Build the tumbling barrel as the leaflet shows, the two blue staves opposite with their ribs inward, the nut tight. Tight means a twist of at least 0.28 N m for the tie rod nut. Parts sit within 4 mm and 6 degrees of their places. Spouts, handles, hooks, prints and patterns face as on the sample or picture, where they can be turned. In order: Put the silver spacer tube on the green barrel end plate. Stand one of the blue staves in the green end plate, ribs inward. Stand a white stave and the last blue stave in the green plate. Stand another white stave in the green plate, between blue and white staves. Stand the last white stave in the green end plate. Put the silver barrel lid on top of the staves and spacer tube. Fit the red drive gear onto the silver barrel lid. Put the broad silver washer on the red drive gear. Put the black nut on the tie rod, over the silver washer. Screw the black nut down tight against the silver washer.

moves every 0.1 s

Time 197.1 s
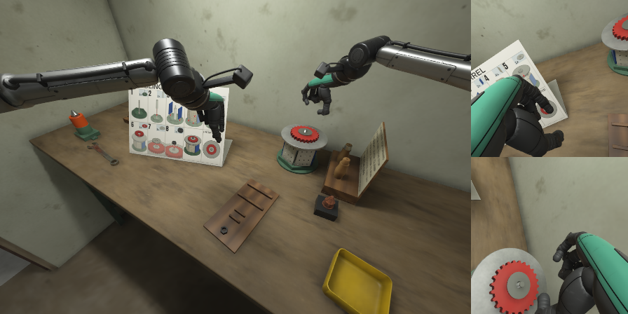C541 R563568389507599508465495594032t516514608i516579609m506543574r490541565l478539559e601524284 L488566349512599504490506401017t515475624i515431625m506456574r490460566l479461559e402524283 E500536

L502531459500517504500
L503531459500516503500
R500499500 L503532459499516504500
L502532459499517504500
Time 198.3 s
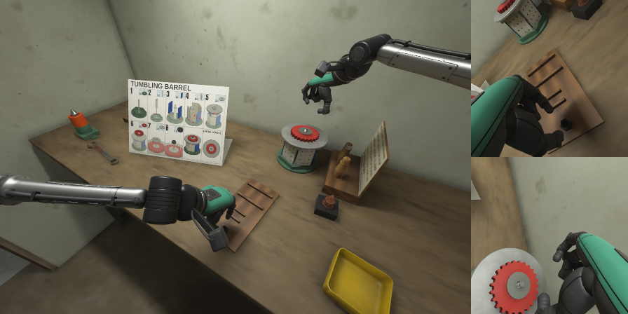C541 R563568389507599508465495594032t516514608i516579609m506543574r490540566l479539559e601524284 L491609308500600500437500422017t515475624i515431625m506456574r490460566l479461559e393540276 E500536

L500509500
hold
hold
hold
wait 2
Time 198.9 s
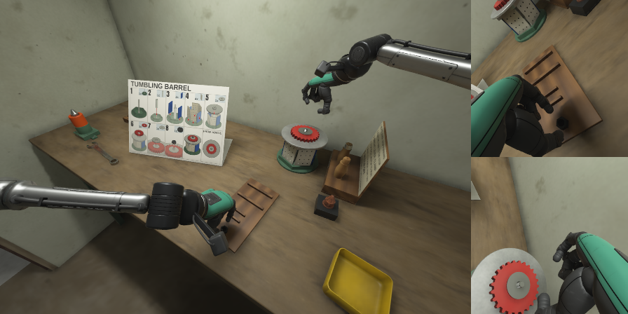C541 R563568389507599508465495594032t516514608i516579609m506543574r490540566l479539559e601524284 L491612308500600500437500422017t515475624i515431625m506456574r490460566l479461559e393542276 E500536

L499499501
hold
hold
hold
L502507500499499501500
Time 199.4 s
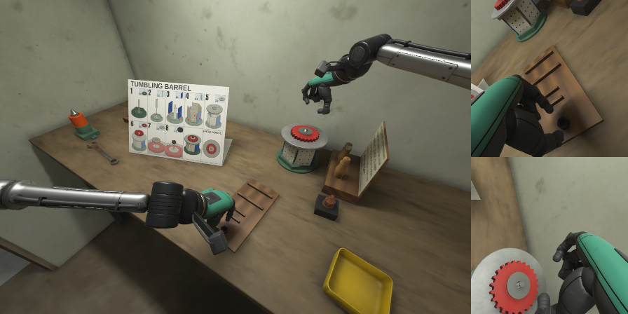C541 R563568389507599508465495594032t516514608i516579609m506543574r490540566l479539559e601524284 L490611308500600500437500422017t515475624i515431625m506456574r490460566l479461559e393542276 E500536

L503515501
L502517501499499500500
L501514500
L500508499
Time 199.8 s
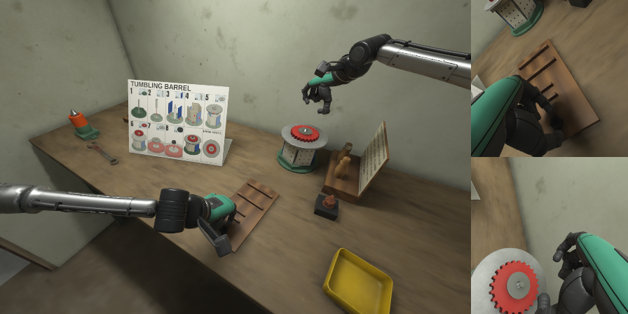C541 R563568389507599508465495594032t516514608i516579609m506543574r490540566l479539559e601524284 L491618309499600499438498421017t515475624i515431625m506456574r490460566l479461559e395545277 E500536

hold
hold
hold
L500500501501500500500
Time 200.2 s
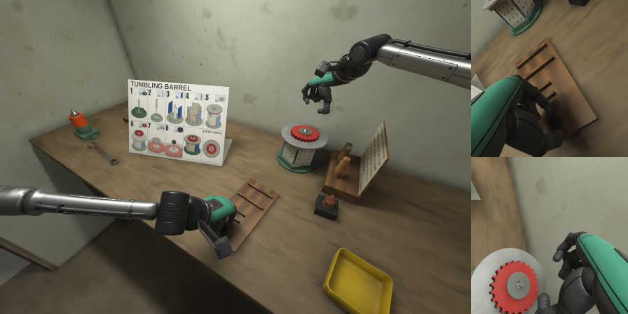C541 R563568389507599508465495594032t516514608i516579609m506543574r490540566l479539559e601524284 L491619309499600499438499421017t515475624i515431625m506456574r490460566l479461559e395546277 E500536

L499501502
L499501501501500499500
hold
L500500500
